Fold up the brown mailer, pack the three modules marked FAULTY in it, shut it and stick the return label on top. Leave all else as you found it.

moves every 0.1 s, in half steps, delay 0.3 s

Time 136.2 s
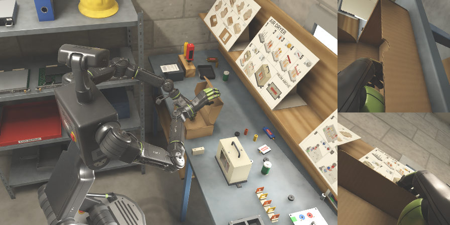C542 R577761575588522541520403509060t515510624i521585626m504585625r488585622l472587609e523778476 L545813595533591525437502578060t512488624i518411624m504416625r487415622l473413609e447744609

R496512508502498493500i500510500l501510495
R495512508502498493500i501504500
R495512508502498493500l500503498
R493512511502498493500i502496501
R493512511502498495500i502495501l501501499
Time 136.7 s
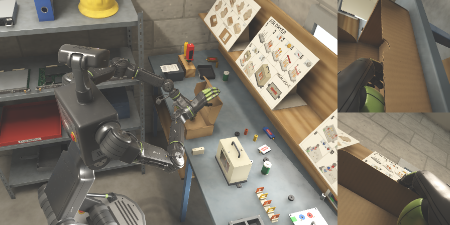C542 R576762576589516543515401507090t515495624i519601625m504599625r487599622l472600605e522778477 L545813595533591525437502578060t512489624i518411624m504416625r487415622l473413609e447744609

R491516510502498495500i502494501
R490522508501500496500i502494501
R487532505498500501500l502500500
R483542500496500506500i501496501
R482546498493500511500l502499500
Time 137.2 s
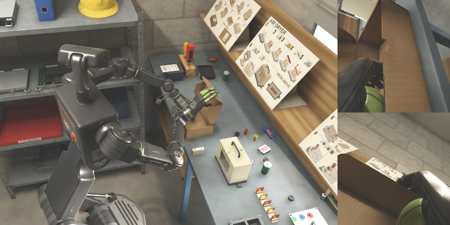C542 R574764577589509545508400504091t515495624i521602625m504599625r487600622l471601604e521779478 L545813595533591525437502578060t512489624i518411624m504416625r487415622l473413609e447744609

R484542497491502516500l501498501
R483528493489504523500i500496502
R484512491487508528500
R488506490484510533500i500494502m500497501l499499500
R490506491484510533500r500498500e493506498
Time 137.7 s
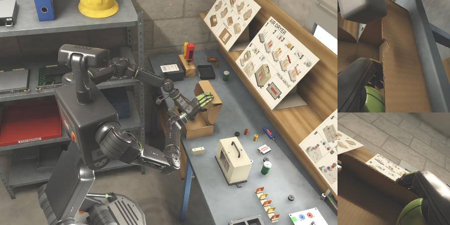C542 R569774576588515545514401507091t515495624i522600625m504600625r487600622l473601604e518783477 L545813595533591525437502578060t512489624i518411624m504416625r487415622l473413609e447744609

R494508494484508533500i499494501m499496501
R499510496483508536500i498494501r500499500l500499501
R508514499486508537500m499495500
R513518502486508533500i498494500
R511516500491506522500m499493500l500501500
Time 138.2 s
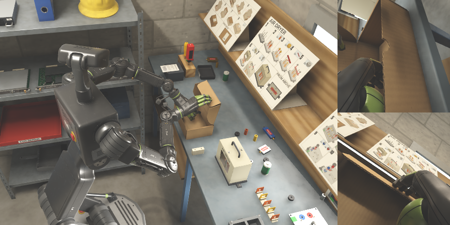C542 R564776575583544536540410517092t515495624i522600626m504602625r487600622l472599605e515785476 L545813595533591525437502578060t512488624i518411624m504416625r487415622l473413609e447744609

R506510500m500493501
Ri500500501
Ri501503500
Ri501504499m500494501
Rm500494501
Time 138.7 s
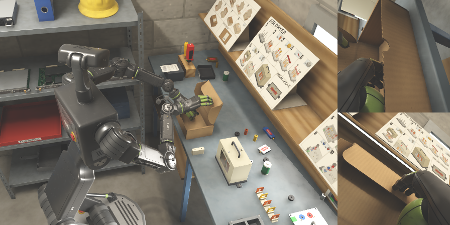C542 R565779574573563528559422522088t515494624i520594626m504601625r487600622l472598606e514785480 L545813595533591525437502578060t512488624i518411624m504416625r487415622l473413609e447744609

Ri500502500 L502500499500500500500
hold
hold
hold
hold
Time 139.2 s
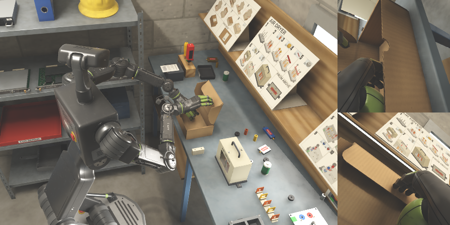C542 R565779574573563527559422522090t515494624i521599625m504599625r487600622l472598606e514785480 L545813595533591524437502578060t513489624i519411625m504416625r487415622l473413609e446744609

L499496498500500500500
Rm500497500
hold
hold
R481482494500506500500t500505500i500496500m500495500r500495500l500498501
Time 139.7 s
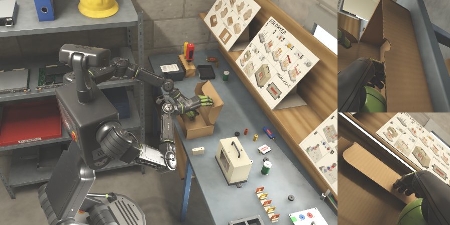C542 R565779575573563527559422522089t515494624i521599626m504598626r487600622l472598606e514785480 L546813595534591524437503578060t514490624i520413625m504416625r487415622l473413609e446744609

R462462490501510497500m500496500 L497502497t501501500m500499500
R456450484501506496500m500498500 L493510498501500504500t501502500m500498500r500499500l500499500
R455448476501498496500t500506501i500499500m500498500 L489512500505498509500t500503500m500498500r500498500l500498500
R441466466502494499500t500500501m500501500 L490492497505496509500t501504500m500498500
R431488461501494502500t500499500m500501500e490518478 L498468494502494506500
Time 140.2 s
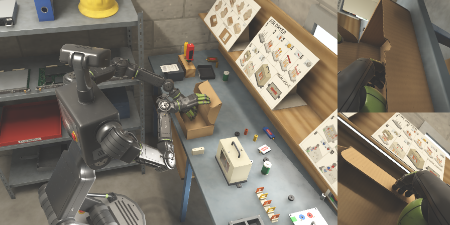C542 R560774573575562525559421519081t515499624i521595626m504594625r488595622l472596606e512785482 L546813595533591524437503578061t514490624i520413625m504415625r487415622l473413609e446744609

R435498466499496503500e489516483 L505438496501494502500t500501500i502503500
R446500473497498503500 L503420497500496500500i501501500
R471500485499498503500 L499412496e496446508
R490498495 L499412496
L499442498
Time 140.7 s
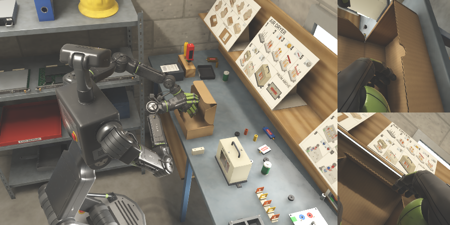C542 R544768565574562528558421522080t515500625i521595626m504595625r488595622l472596607e510789477 L545804595528592527434498575065t515493624i521414625m504413625r487413622l473411609e447737610

hold
hold
hold
hold
hold
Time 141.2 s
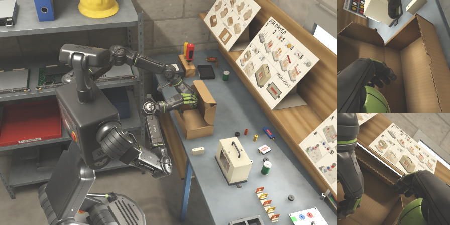C542 R541768564573562528558422522080t515499624i521595626m504595625r488595622l472596607e509790476 L545790595528592527433499575065t515493624i522413625m504413625r487413622l473411609e446727611

R499496496
R496496495 L497496497
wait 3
R515498459497492503500t500496500i500504500m500504500r500504500l500503499 L462488507494488496500
R528496418495482508500 L426484514488478491500
R531494402493478509500e543488378 L418494508485474488500i499500500
